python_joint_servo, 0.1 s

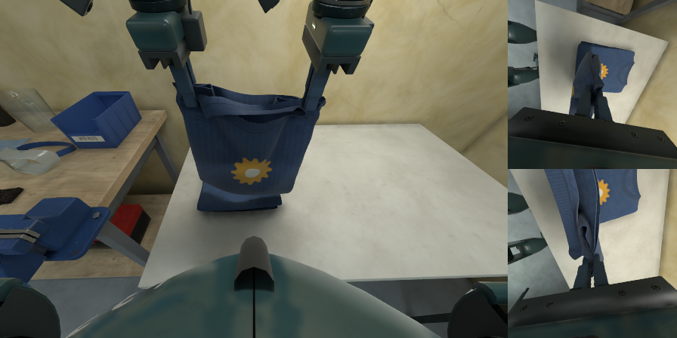R joints 121 32 -84 102 -69 102 -18, 410 -100 1177, 17 0 -98, 98 1 17, 7. L joints 128 33 -94 101 -65 97 159, 415 113 1182, 18 0 -98, 98 1 18, 8. Torso joints 380. Base. Head 0 46. Camera 110 1 1309, 70 0 -72, 0 -100 0
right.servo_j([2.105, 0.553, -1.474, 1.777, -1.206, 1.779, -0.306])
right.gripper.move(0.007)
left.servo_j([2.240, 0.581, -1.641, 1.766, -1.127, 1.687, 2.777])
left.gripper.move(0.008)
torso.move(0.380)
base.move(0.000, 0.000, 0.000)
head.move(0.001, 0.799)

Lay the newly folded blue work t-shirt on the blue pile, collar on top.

right.servo_j([2.105, 0.557, -1.473, 1.780, -1.206, 1.778, -0.309])
right.gripper.move(0.005)
left.servo_j([2.242, 0.578, -1.641, 1.765, -1.126, 1.688, 2.783])
left.gripper.move(0.004)
base.move(0.003, 0.007, 0.059)
head.move(0.001, 0.797)
